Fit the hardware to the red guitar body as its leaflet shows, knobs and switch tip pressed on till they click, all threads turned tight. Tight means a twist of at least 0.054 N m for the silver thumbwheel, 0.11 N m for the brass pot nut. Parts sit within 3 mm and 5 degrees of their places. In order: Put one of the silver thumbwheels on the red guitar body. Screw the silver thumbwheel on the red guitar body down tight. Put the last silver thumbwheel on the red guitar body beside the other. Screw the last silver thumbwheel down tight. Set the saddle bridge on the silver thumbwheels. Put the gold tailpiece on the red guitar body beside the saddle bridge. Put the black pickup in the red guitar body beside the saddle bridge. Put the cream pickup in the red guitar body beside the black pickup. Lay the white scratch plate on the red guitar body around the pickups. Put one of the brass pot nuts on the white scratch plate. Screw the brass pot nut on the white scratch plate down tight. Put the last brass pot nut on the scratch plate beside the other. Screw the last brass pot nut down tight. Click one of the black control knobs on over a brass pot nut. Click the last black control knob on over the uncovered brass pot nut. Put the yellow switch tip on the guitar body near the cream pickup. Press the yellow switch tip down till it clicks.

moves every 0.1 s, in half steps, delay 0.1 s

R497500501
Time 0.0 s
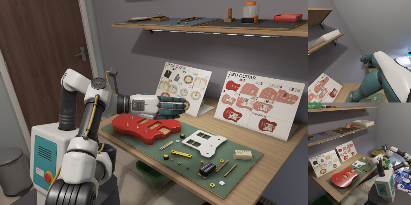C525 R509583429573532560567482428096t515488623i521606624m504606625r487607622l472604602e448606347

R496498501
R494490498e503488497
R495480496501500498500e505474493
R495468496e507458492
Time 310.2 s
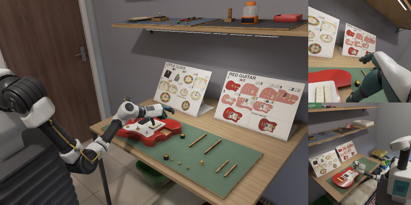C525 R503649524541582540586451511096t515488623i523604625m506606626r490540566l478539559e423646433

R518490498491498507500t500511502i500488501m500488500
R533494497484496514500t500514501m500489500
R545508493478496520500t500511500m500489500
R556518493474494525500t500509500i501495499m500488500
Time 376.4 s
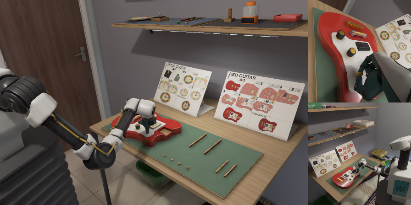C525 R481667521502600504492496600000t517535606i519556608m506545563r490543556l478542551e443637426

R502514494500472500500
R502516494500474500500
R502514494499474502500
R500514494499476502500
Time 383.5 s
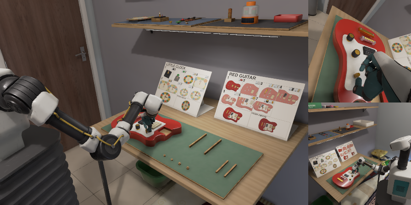C525 R481665521500600500466501594009t517530606i518564608m507545570r490541562l478540555e448633433

R496430488508500495500t498485505i497517504r500500502l500500502
R489416477515500488500t498480513i497524516r500500502
R479418458525502477500t499474517i499531516l501500502
R472426443534502470500t501471512i500523510r500499501
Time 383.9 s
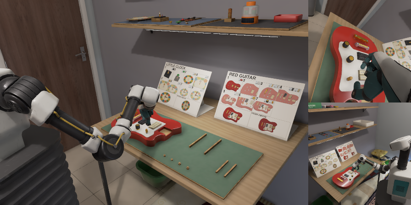C525 R480651520505600505465497594029t516518612i515580615m507544574r490541565l478539557e452631427

R467440437539500469500t501479505i501514501r500499501
R473456439536500471500t499489500i500506499l500500501
R480474448528502476500t499496499
R490486458521502482500
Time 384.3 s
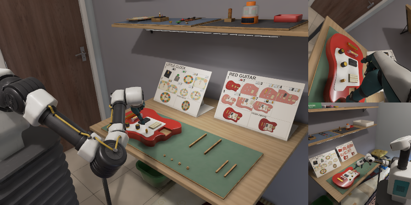C525 R473637510526592529463481591069t516489624i515603625m507544574r490540566l479540559e460618395

R496494469514502490500
hold
hold
R509498480
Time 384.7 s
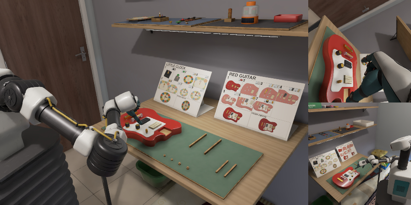C525 R470635508533586538462475589072t515488623i515606624m507544574r490540566l478539559e463606384

hold
hold
hold
hold
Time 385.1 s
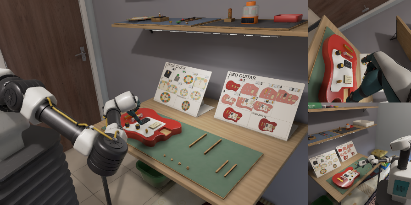C525 R470635508533586538462475589072t515488623i515606624m507544574r490540566l478539559e463606384

hold
hold
hold
hold
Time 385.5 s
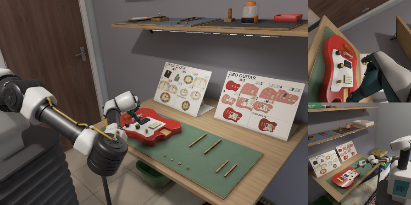C525 R470635508533586538462475589072t515488623i515606624m507544574r490540566l478539559e463606384

hold
hold
hold
hold
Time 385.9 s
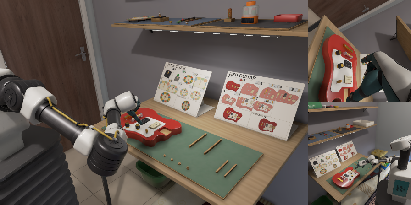C525 R470635508533586538462475589072t515488623i515606624m507544574r490540566l478539559e463606384

done
